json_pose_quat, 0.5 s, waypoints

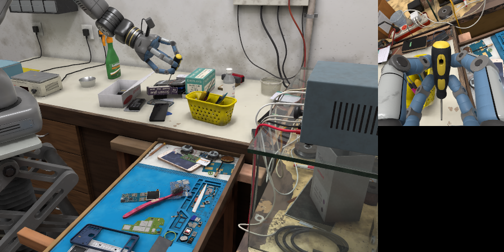R 480 -239 916, 49 -72 -50, -55 20 -81, 25, tips 0 -20 123, 21 0 123, 0 19 122, -18 0 122. Camera -57 -1016 1168, 54 72 -43, 79 -61 -3
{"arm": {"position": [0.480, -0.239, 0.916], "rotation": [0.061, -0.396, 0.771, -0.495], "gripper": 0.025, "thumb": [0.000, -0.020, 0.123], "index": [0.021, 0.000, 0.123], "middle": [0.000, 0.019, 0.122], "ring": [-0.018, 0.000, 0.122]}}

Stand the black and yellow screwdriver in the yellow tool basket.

{"arm": {"position": [0.587, -0.182, 0.930], "rotation": [0.040, -0.562, 0.573, -0.596], "gripper": 0.011, "thumb": [0.000, -0.002, 0.113], "index": [-0.005, 0.000, 0.109], "middle": [0.002, -0.003, 0.110], "ring": [0.003, 0.000, 0.110]}}
